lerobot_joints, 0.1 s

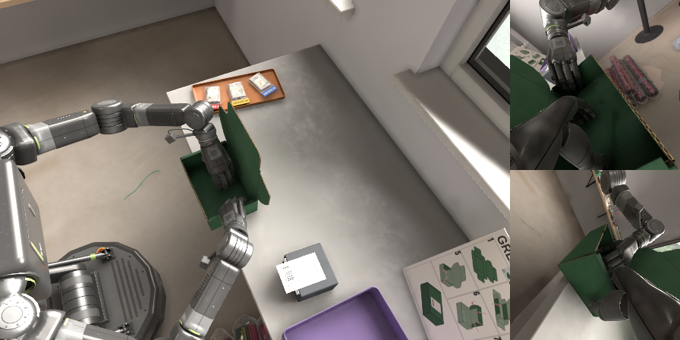R joints 70 36 -49 86 90 -61 -71, 620 -107 792, 46 18 -87, -11 98 15, 6, tips 16 47 122, 21 68 125, 4 69 123, -12 69 121, -27 71 109. L joints 79 21 -53 69 86 -81 -49, 602 59 777, 1 0 -100, -6 100 0, 67, tips 15 -4 124, 20 -86 125, 4 -86 125, -12 -87 121, -27 -89 109. Torso joints 147. Base. Camera 480 -507 1817, 21 45 -87, 92 -40 1
{"right_j1.pos": 69.7, "right_j2.pos": 36.1, "right_j3.pos": -48.7, "right_j4.pos": 86.3, "right_j5.pos": 89.7, "right_j6.pos": -61.3, "right_j7.pos": -71.3, "right_grip.pos": 7, "right_thumb_x.pos": 15.6, "right_thumb_y.pos": 47.2, "right_thumb_z.pos": 122.4, "right_index_x.pos": 21.4, "right_index_y.pos": 67.8, "right_index_z.pos": 125.1, "right_middle_x.pos": 3.9, "right_middle_y.pos": 69.3, "right_middle_z.pos": 123.4, "right_ring_x.pos": -12.1, "right_ring_y.pos": 69.3, "right_ring_z.pos": 121.3, "right_little_x.pos": -27.4, "right_little_y.pos": 70.8, "right_little_z.pos": 109.4, "left_j1.pos": 78.9, "left_j2.pos": 21.0, "left_j3.pos": -53.1, "left_j4.pos": 69.1, "left_j5.pos": 85.9, "left_j6.pos": -80.6, "left_j7.pos": -48.7, "left_grip.pos": 70, "left_thumb_x.pos": 14.9, "left_thumb_y.pos": -3.7, "left_thumb_z.pos": 124.2, "left_index_x.pos": 19.8, "left_index_y.pos": -85.9, "left_index_z.pos": 124.8, "left_middle_x.pos": 4.0, "left_middle_y.pos": -86.1, "left_middle_z.pos": 124.5, "left_ring_x.pos": -12.2, "left_ring_y.pos": -87.0, "left_ring_z.pos": 121.3, "left_little_x.pos": -27.5, "left_little_y.pos": -89.4, "left_little_z.pos": 109.2, "t1.pos": 147.2, "forward.pos": 0.0, "left.pos": 0.0, "turn_left.pos": 0.0}

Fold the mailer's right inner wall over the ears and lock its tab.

{"right_j1.pos": 67.0, "right_j2.pos": 37.0, "right_j3.pos": -47.6, "right_j4.pos": 87.7, "right_j5.pos": 87.7, "right_j6.pos": -56.3, "right_j7.pos": -75.3, "right_grip.pos": 0, "right_thumb_x.pos": 14.7, "right_thumb_y.pos": 49.6, "right_thumb_z.pos": 121.4, "right_index_x.pos": 20.9, "right_index_y.pos": 61.9, "right_index_z.pos": 124.1, "right_middle_x.pos": 3.9, "right_middle_y.pos": 68.0, "right_middle_z.pos": 123.1, "right_ring_x.pos": -12.1, "right_ring_y.pos": 67.4, "right_ring_z.pos": 121.1, "right_little_x.pos": -27.8, "right_little_y.pos": 69.6, "right_little_z.pos": 109.4, "left_j1.pos": 77.3, "left_j2.pos": 21.1, "left_j3.pos": -53.4, "left_j4.pos": 68.5, "left_j5.pos": 85.8, "left_j6.pos": -79.8, "left_j7.pos": -50.1, "left_grip.pos": 66, "left_thumb_x.pos": 14.7, "left_thumb_y.pos": -8.3, "left_thumb_z.pos": 124.0, "left_index_x.pos": 20.8, "left_index_y.pos": -86.6, "left_index_z.pos": 125.2, "left_middle_x.pos": 4.3, "left_middle_y.pos": -86.1, "left_middle_z.pos": 125.6, "left_ring_x.pos": -12.1, "left_ring_y.pos": -87.1, "left_ring_z.pos": 121.3, "left_little_x.pos": -27.5, "left_little_y.pos": -89.4, "left_little_z.pos": 109.4, "t1.pos": 145.9, "forward.pos": 0.0, "left.pos": 0.0, "turn_left.pos": 0.0}
